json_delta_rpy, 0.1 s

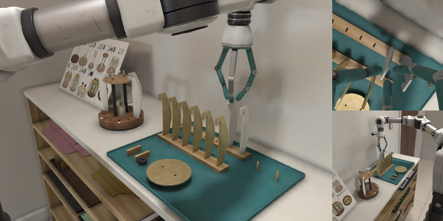R 674 -248 184, 1 0 -100, 6 -100 0, 18, tips 0 -16 199, 13 8 199, -13 8 199. Base. Camera 59 -779 478, 54 75 -39, 81 -58 -1

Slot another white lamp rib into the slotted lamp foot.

{"arm": {"position": {"x": 0.5, "y": 0.1, "z": -4.8}}}
